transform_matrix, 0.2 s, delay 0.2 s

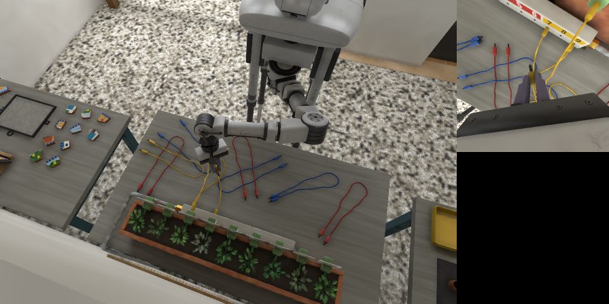R 696 -139 161, 24 20 -95, 67 -74 1, 12. Base. Camera 1095 82 1169, -43 -18 -89, -33 94 -3
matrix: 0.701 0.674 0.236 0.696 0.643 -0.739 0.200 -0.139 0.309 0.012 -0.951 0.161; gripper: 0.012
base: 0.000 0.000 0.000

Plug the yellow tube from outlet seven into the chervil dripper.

matrix: 0.847 0.421 0.323 0.732 0.406 -0.906 0.117 -0.242 0.343 0.032 -0.939 0.164; gripper: 0.000
